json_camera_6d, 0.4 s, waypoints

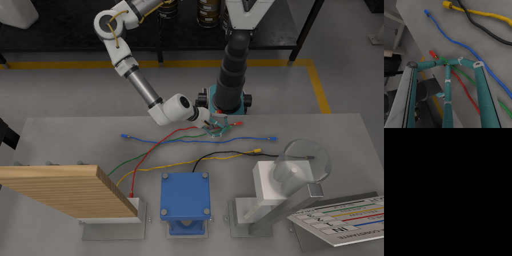R 138 -1 1090, 65 25 72, -73 46 50, 8, tips 0 -17 200, 10 -1 197, -3 2 197. Base. Camera 1738, 0 -50 -87
{"arm": {"position": [0.138, -0.001, 1.090], "rotation": [0.205, 0.852, -0.482, -0.731, 0.460, 0.503], "gripper": 0.008, "thumb": [0.000, -0.017, 0.200], "index": [0.010, -0.001, 0.197], "middle": [-0.003, 0.002, 0.197]}, "base": [0.000, 0.000, 0.000]}

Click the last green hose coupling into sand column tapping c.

{"arm": {"position": [0.129, -0.006, 1.053], "rotation": [0.103, 0.866, -0.490, -0.742, 0.395, 0.541], "gripper": 0.010, "thumb": [0.000, -0.017, 0.199], "index": [-0.011, -0.004, 0.190], "middle": [0.003, -0.005, 0.193]}, "base": [0.000, 0.000, 0.000]}
